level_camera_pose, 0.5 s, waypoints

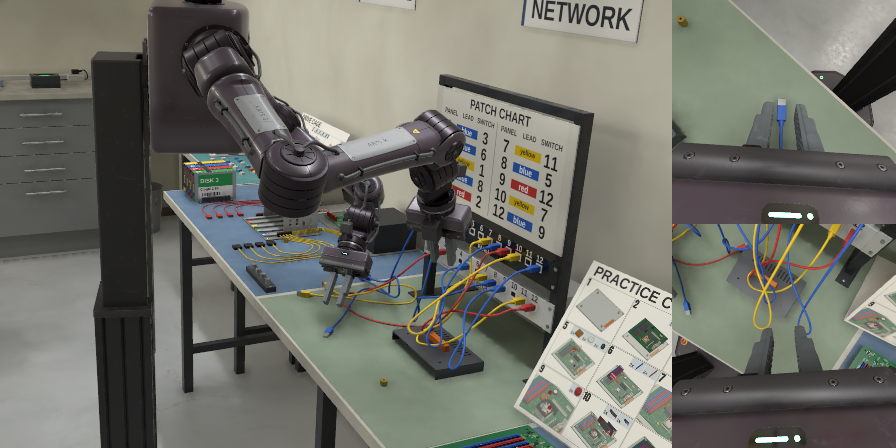R 226 522 1409, 21 91 37, 87 0 -49, 23. L 27 729 1657, -27 71 -65, -92 1 39, 23. Base. Camera 805, 1 31 95, 100 -4 0
R556630602521591537587500451023 L507682664473571435408501539023 B500500500

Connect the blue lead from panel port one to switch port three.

L505697661476571434407501536023
